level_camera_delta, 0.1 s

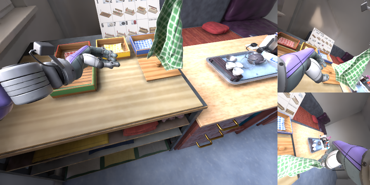R 103 59 407, 41 86 -30, 69 -7 72, 0, tips 17 45 124, 22 54 127, 5 43 123, -12 47 122. L -79 230 328, 88 37 30, 32 0 -95, 24, tips 15 -27 125, 21 -66 125, 4 -66 125, -13 -67 121. Base. Head 0 50. Camera 436, 0 77 64, 100 0 0

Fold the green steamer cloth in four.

R500499500500500500500t505539475i496470485m501491494r500500500 L500500500500500500499t500499500i500501500m500500500r500500500 B476527432
